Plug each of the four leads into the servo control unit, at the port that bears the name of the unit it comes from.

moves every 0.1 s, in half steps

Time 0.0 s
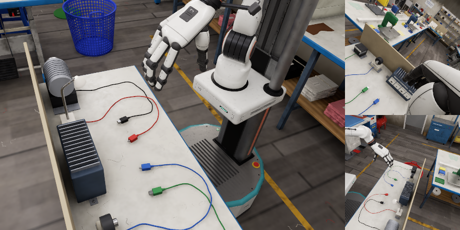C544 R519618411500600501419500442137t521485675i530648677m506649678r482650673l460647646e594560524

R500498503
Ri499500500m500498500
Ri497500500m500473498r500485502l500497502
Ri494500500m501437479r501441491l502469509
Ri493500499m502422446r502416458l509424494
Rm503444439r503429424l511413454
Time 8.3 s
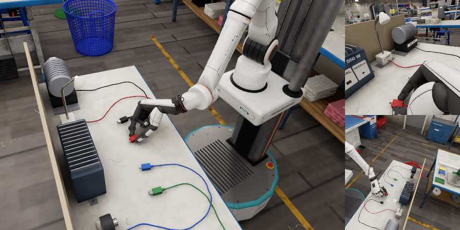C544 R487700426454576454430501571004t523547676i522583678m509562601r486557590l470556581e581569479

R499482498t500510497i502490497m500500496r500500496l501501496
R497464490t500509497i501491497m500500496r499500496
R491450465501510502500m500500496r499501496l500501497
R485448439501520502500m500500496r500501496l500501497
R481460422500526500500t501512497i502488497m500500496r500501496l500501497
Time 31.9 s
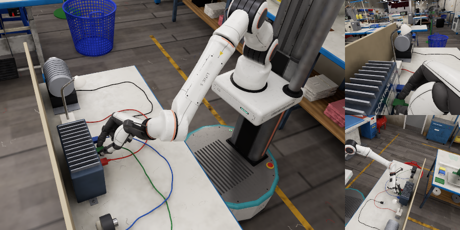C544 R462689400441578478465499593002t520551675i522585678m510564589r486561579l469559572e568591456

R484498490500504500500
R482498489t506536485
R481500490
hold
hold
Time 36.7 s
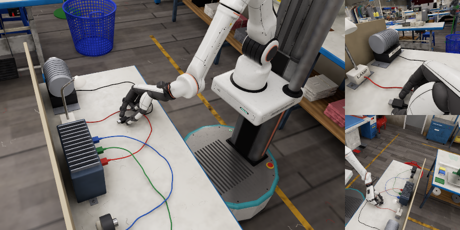C544 R476700450447575462441500581012t523543677i522591678m509561605r486557593l470556584e577569485

Rt498506500i500494500
Rt498506500i500494500
Rt498506499i500494499
Ri500496500
Rt499510497i501491497m500500499r500501499l500500499
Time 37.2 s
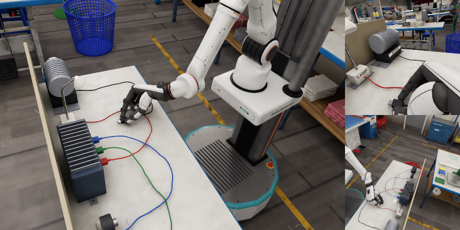C544 R476700450447575462441500581005t523547677i522585679m509561605r486557593l470556584e577569485

Rt500518494i503483494m500500496r500500496l500500496
Rt501524492i504477491m500499495l501500496
Rt501521493i504480493m500500495r500500496l501501496
Rt501519494i503482494m500500495r500500496l501501496
R500496500t501522493i503479493m500500495r500501496
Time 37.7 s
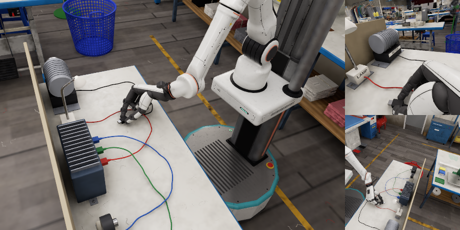C544 R476700450447575462441500581003t523549677i523584678m509562598r486557587l470557578e577569485

R500480494t500515495i502485495m500500496r500501496l500501497
R503460482t500510497i502490497m500500496r500501496l500501497
R507446452501502502500t501512496i502489496m500500496r499501496l500501497
R509444424500506500500m500500496r499501496l500501497
R512454403500508500500t501514496i502486496m500501496r499501497
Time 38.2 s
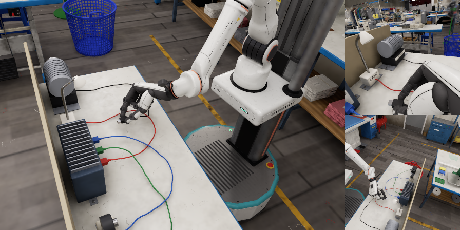C544 R478689437445575463444500583004t522549676i523585678m509562592r486558581l469558574e582567485

R511466396500510500500t501516495i502484495r500502498l500501498
R510480394500510500500t501518495i502482494m500502498r500502499
R509486393500510500500t502520494i503479493r500502499
R509490390500508500500t502522493i504477492m500501499r499502499
R507494391500508500500
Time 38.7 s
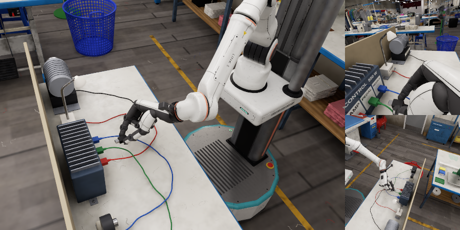C544 R480684408442576470453499588004t522549677i522584678m509564589r486561579l469559572e581574469

R504502394498508501500
R501508397498508501500
R497514410498506501500
R493518427
R488518455498500501500
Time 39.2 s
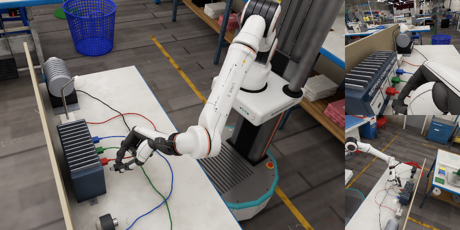C544 R479688383440576475459498591004t522549677i522584678m509564589r485561579l469559572e577590451

R486516475
R491508492
Rt502520494i503480493
Rt502518494i503482493
Rt502511497i502488496m500500499
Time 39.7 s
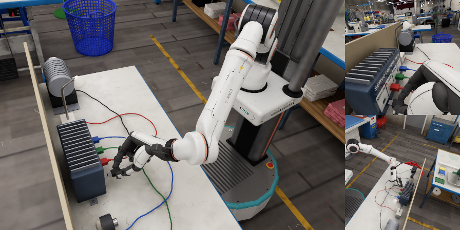C544 R478690381440575474459498591004t522549677i522584678m509564589r485561579l469559572e576594448

R501498502t502510497i502490497
hold
Rt501510497
R500498503
hold
hold
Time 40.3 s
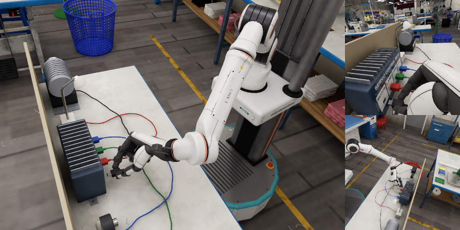C544 R478690381440575474459498591005t523549677i523585678m509564588r485561579l469559572e576594448

R493496501499504498500
R485494497500506497500
R483494496
R487498498
R492498499m500500501
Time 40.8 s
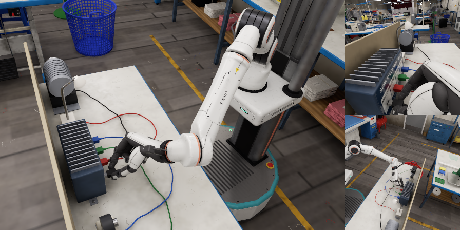C544 R474690379440576476461499592005t523549677i523585678m509564588r485561579l469559572e574597447

R493498501
R494498500498500501500
Rt502510497
R497498500t503512497i502487496
Rt503515496i502485495
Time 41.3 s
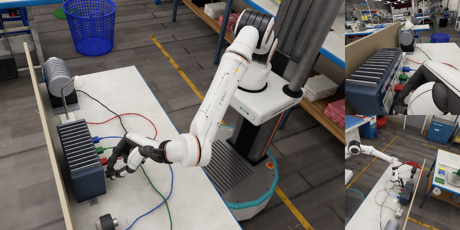C544 R474690379440576476461499592005t522549676i523585678m509564589r485561579l469559572e573597446

Rt503517495i502482494
Rt504519494i503480493
Rt504525491i504474490
R496498501500502500500t505537485i507463483r500500501l501500501
R493498498t506538484i508462482
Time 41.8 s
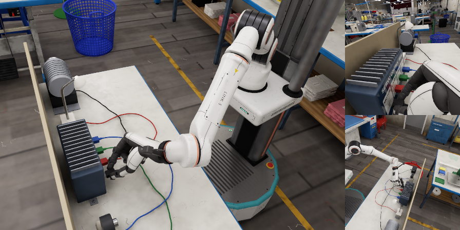C544 R473689379440576476462499592003t522550676i522584678m510564589r485561580l469559572e573598446

R492498497500504500500t506538484i508461482r500501500
R489500496500506500500
R486498493500504500500l500500499
R488500495499504498500
R485498495499504498500
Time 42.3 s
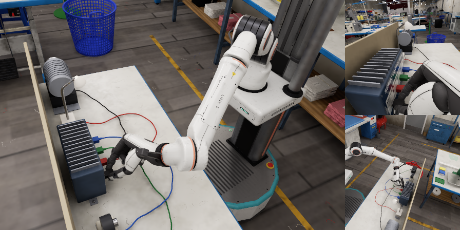C544 R472689378440577479466499594003t521550676i522584678m510564589r485562580l468559572e572601444

R484500493500504500500
R481500493t505538484
R481502493
R481502493
R482502494498500501500
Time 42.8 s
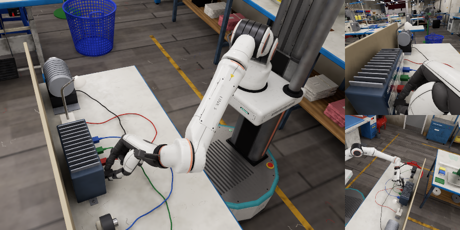C544 R471689377440577481467498595002t518552675i522585678m510564589r485562580l468559572e571604443

hold
hold
R487502498t506528489i506469487
R492502499t502510497i502489497
R494502500t500499500i499500500
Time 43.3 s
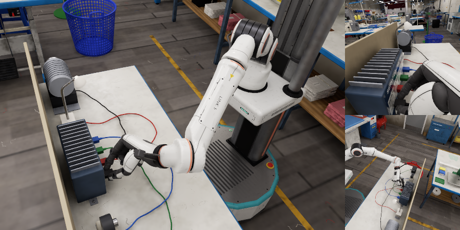C544 R471689377440577481468498595002t517552675i523587679m510564589r485562580l468559572e571604443

R498500501t500498500i498501500
R505502506498496501500t501498500i499501499
R513500510498494501500t501498500i500501499
R522498513498492501500t501494500i499504499m500499502r500499502l500499502
R526498515497490503500t503490501i499507500m500501505r500500505
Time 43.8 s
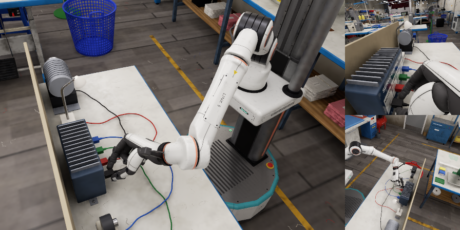C544 R474690379440576477463499593010t518546675i522591678m510564590r486561581l468559573e573599445

R523498515497490503500t503492501i499507500m499500507r500498506l501497507
R519500513497492500500t503495501i500502500m500496508r500497509l501499504
R513500510499494498500m499498509r500497507l502498508
R508500506500496500500r500499503
R505500503m499502505r500500503l501499505
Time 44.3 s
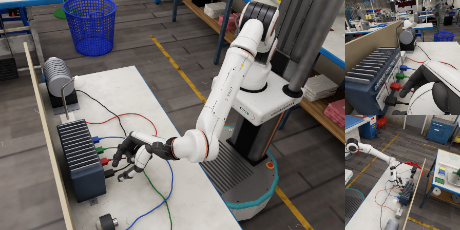C544 R478690380441575472457500590018t521539677i522595678m509562602r486558590l470556582e576593449

R503498503m500500503
Rm500500503l500500502
Rr500499502
Rt501503500i500497500
R500502503t500505500i500495500
R500504503i500495500
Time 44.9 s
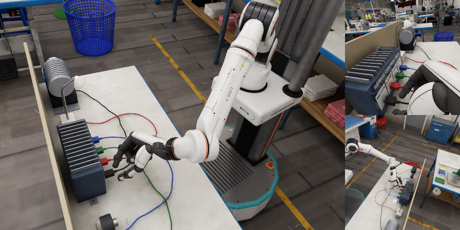C544 R478691381441575472457500590013t521542677i522592678m509562605r486557594l469555585e576593449

Rt500504500i500494500
R500498503t500504500i500494500
R498498501t500504500i501494500
Rt500504500i501494500
Rt500504500i501494500
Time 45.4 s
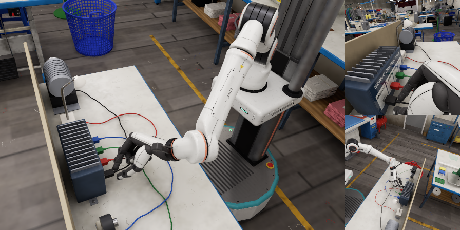C544 R478691380441575472457500590004t521548677i523584679m509562605r486557594l469556585e576593449

R497498503t500504500i500499500
R496496501t500504500
R496496498t500504500
R495496497t500504500
R493496498t500504500
